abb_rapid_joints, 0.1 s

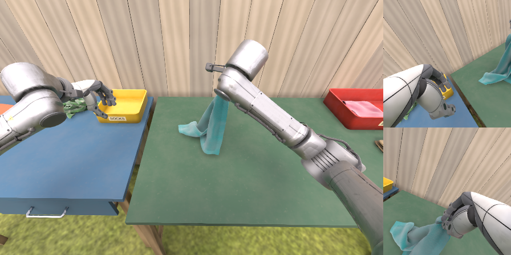R joints 54 29 -36 110 21 -100 66, 714 -114 291, 20 11 -97, 97 -18 18, 0, tips 18 48 131, 25 62 136, 7 61 135, -11 56 132. L joints 31 64 -22 127 49 -70 53, 632 289 272, 18 -22 -96, -97 10 -20, 40, tips 14 -23 134, 25 -79 135, 7 -79 135, -12 -80 131. Torso joints 743. Base. Head 0 43. Camera 139 2 647, 73 0 -68, 0 -100 0
T_ROB_R: MoveAbsJ [53.6,29.3,-35.6,110.5,20.8,-99.9,66.5], vmax, fine, tool0;
T_ROB_R: g_MoveTo 0.0;
T_ROB_R: Set_thumb [18.5,48.5,131.1];
T_ROB_R: Set_index [25.3,62.2,135.7];
T_ROB_R: Set_middle [6.5,61.0,135.3];
T_ROB_R: Set_ring [-10.9,55.6,131.6];
T_ROB_L: MoveAbsJ [31.4,63.8,-21.8,127.5,48.9,-70.0,53.1], vmax, fine, tool0;
T_ROB_L: g_MoveTo 39.9;
T_ROB_L: Set_thumb [14.0,-22.9,134.2];
T_ROB_L: Set_index [25.0,-79.0,135.1];
T_ROB_L: Set_middle [6.9,-79.0,135.3];
T_ROB_L: Set_ring [-11.7,-79.7,130.8];
Set_torso [742.8];
Set_base [0.0,0.0,0.0];
Set_head [0.1,43.0];

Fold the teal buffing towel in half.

T_ROB_R: MoveAbsJ [53.3,31.9,-31.8,115.1,25.8,-98.8,62.2], vmax, fine, tool0;
T_ROB_R: Set_thumb [20.5,69.9,120.0];
T_ROB_R: Set_index [21.9,43.9,127.5];
T_ROB_R: Set_middle [6.1,50.5,130.4];
T_ROB_R: Set_ring [-10.9,55.1,131.6];
T_ROB_L: g_MoveTo 40.1;
T_ROB_L: Set_thumb [13.7,-23.1,134.2];
T_ROB_L: Set_index [24.8,-79.2,135.0];
Set_head [0.2,42.9];
